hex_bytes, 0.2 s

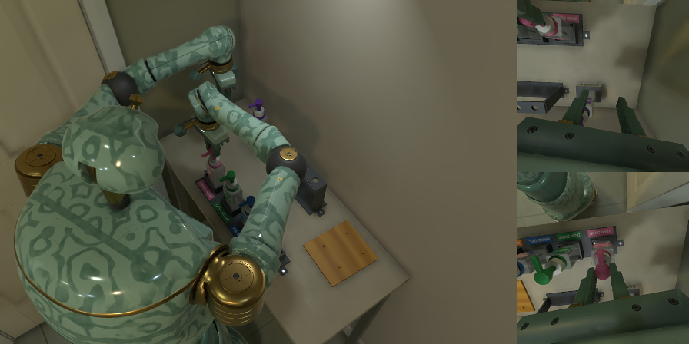R -137 1019 790, -1 100 1, -65 -1 76, 23. L -109 973 958, 1 100 0, -40 0 92, 48. Base. Camera 2025, 0 82 57, 100 1 0

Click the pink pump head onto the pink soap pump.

7FC807844800800800E60800800800800800800904800800800
